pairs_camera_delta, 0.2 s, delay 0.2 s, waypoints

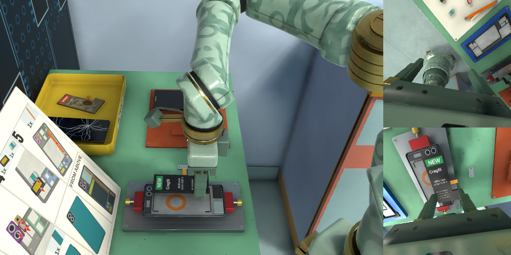R 15 95 721, -2 73 69, 0 -69 73, 52. L 159 214 416, -4 74 67, -58 -56 58, 110. Base. Camera 612, 4 -74 -67

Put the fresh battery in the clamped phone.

R: position x=+2 y=+26 z=-11 rotation rx=-0.2 ry=-0.2 rz=-0.2 grip=-5 | L: position x=+0 y=+0 z=+0 | base forward=+0 left=+0 turn_left=+0.0
